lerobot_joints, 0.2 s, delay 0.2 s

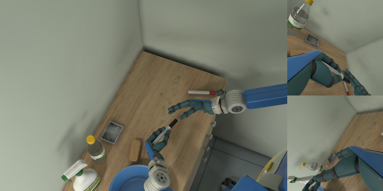R joints 11 37 -48 98 41 -7 107, 508 -12 968, 16 99 -4, 85 -16 -51, 88, tips 40 8 126, 24 111 122, 7 112 125. L joints -5 21 -17 99 74 -35 50, 504 73 971, 14 -99 -8, -86 -16 49, 5, tips 15 -36 124, 24 -55 126, 6 -56 125. Torso joints 787. Base. Camera 119 457 2247, 38 -30 -87, -71 -70 -7
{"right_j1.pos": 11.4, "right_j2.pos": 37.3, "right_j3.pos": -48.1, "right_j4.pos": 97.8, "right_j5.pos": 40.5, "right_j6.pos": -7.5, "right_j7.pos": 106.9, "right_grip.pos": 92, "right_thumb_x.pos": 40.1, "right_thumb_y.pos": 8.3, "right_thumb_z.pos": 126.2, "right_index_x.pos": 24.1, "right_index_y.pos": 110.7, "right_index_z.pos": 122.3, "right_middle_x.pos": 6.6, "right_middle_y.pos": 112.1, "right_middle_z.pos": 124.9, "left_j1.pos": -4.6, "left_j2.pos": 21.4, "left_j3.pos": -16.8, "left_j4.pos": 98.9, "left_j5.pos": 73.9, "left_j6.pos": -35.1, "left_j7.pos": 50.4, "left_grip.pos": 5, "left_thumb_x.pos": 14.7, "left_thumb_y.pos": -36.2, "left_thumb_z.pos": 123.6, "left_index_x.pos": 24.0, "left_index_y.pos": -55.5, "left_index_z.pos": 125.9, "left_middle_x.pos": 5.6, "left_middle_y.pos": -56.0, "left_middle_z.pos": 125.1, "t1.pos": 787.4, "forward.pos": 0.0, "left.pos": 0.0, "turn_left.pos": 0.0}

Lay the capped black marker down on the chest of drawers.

{"right_j1.pos": 11.4, "right_j2.pos": 37.3, "right_j3.pos": -48.1, "right_j4.pos": 97.7, "right_j5.pos": 40.5, "right_j6.pos": -7.4, "right_j7.pos": 106.9, "right_grip.pos": 90, "right_thumb_x.pos": 15.1, "right_thumb_y.pos": 1.7, "right_thumb_z.pos": 124.5, "right_index_x.pos": 23.6, "right_index_y.pos": 95.9, "right_index_z.pos": 125.2, "right_middle_x.pos": 6.6, "right_middle_y.pos": 97.5, "right_middle_z.pos": 125.5, "left_j1.pos": -4.6, "left_j2.pos": 21.4, "left_j3.pos": -16.8, "left_j4.pos": 98.9, "left_j5.pos": 73.8, "left_j6.pos": -35.1, "left_j7.pos": 50.5, "left_grip.pos": 0, "left_thumb_x.pos": 17.4, "left_thumb_y.pos": -55.5, "left_thumb_z.pos": 116.5, "left_index_x.pos": 21.0, "left_index_y.pos": -43.3, "left_index_z.pos": 121.1, "left_middle_x.pos": 5.4, "left_middle_y.pos": -45.7, "left_middle_z.pos": 120.3, "t1.pos": 787.4, "forward.pos": 0.0, "left.pos": 0.0, "turn_left.pos": 0.0}
